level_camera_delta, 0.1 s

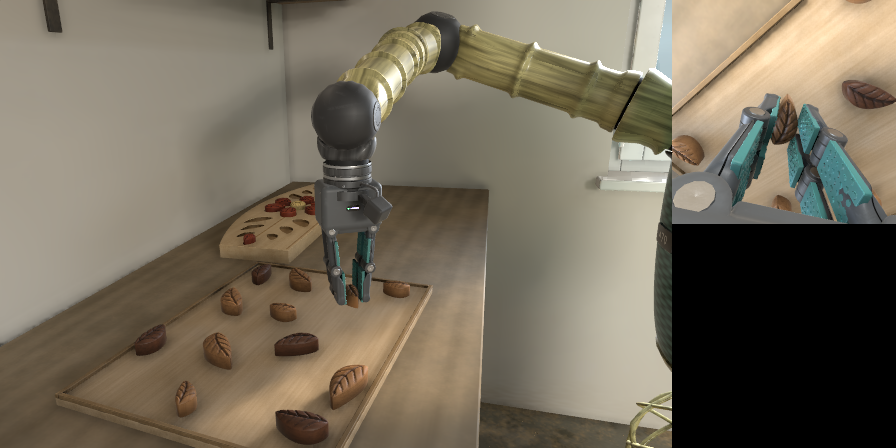R 12 285 656, 0 100 0, -97 0 -23, 20. Base. Camera 362, -1 29 96, 100 2 0

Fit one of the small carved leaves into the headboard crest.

R474487550500510500490 B500500500
